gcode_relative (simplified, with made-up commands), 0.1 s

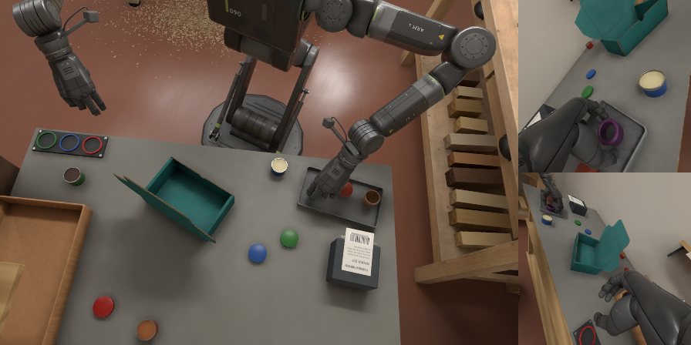R 487 -232 218, 0 0 -100, 56 83 0, 26, tips 15 26 124, 23 67 125, 6 68 125, -10 40 66, -21 39 60. L 353 384 24, 0 0 -100, -96 28 0, 55, tips 15 -12 124, 23 -83 126, 6 -81 125, -10 -40 66, -21 -39 60. Base. Camera 776 341 1009, -36 -13 -92, -44 89 4

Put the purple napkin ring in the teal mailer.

T1 G91 G1 X0.0 Y0.0 Z0.0 A0.0 B0.0 C0.0 S26.3
T2 G91 G1 X0.0 Y0.0 Z0.0 A0.0 B0.0 C0.0 S47.8
T2 M100 (thumb) 0.0 -1.0 0.0
T2 M100 (index) 0.5 1.6 0.0
T2 M100 (middle) 0.0 1.4 0.0
